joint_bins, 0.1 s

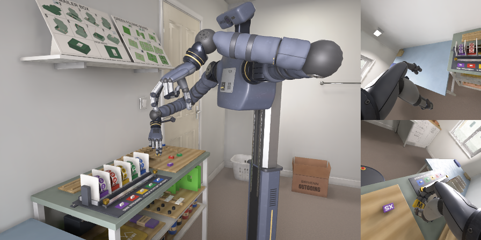R joints 17 57 -42 104 84 -56 -56, 407 -238 101, 0 -1 -100, 20 98 -1, 16, tips 16 31 124, 23 63 125, 6 61 125, -10 40 62, -21 39 56. L joints 90 79 -76 124 72 -75 46, 481 328 415, 0 0 -100, -100 0 0, 90, tips 15 6 124, 24 -99 125, 7 -99 125, -10 -40 66, -21 -39 60. Torso joints 901. Base. Camera 678 1040 492, -29 -94 -16, -95 30 0

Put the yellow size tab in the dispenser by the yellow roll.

128 126 130 139 109 132 165 5 128 128 128 128 128 128 128 128 128 128 128 127 128 128 128 128 128 128 128 128 128 128 239 128 128 128 128 128 128 128 128 128 128 128 128 128 128 128 128 128 128 128
